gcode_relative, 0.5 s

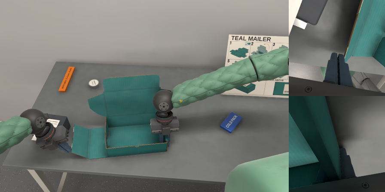R 614 3 21, -33 3 -95, -10 -100 1, 14. L 650 402 61, -4 -35 -94, -9 -93 35, 1. Base. Camera 69 196 933, 67 -13 -73, -21 -98 -1

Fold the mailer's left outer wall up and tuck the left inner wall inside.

T1 G91 G1 X-0.3 Y-0.1 Z-2.8 A0.0 B0.0 C0.0 S13.3
T2 G91 G1 X-2.3 Y-8.0 Z6.6 A-3.2 B0.3 C0.1 S5.0
